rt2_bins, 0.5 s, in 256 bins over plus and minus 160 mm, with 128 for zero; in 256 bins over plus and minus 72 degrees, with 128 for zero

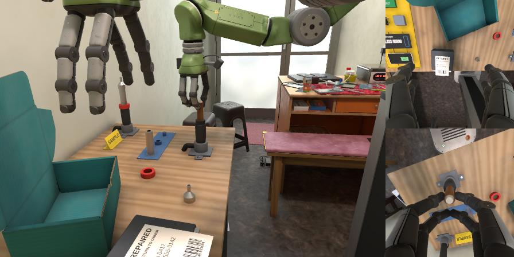R 428 -130 158, 0 -1 -100, 24 97 -1, 15, tips 18 -15 146, 18 16 146, -18 7 143, -18 -6 143. L 434 304 303, 0 0 -100, 0 -100 0, 126, tips 18 74 147, 18 -74 147, -18 -74 147, -18 74 147. Base. Camera 251 620 374, 23 -91 -36, -97 -23 -3

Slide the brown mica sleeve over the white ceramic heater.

0 131 129 136 128 128 127 194 128 118 128 128 138 128 128 140 130 128 115 130 128 128 128 128 128 128 0 128 128 128 128 128 128 128 128 128 128 128 128 128 128 128
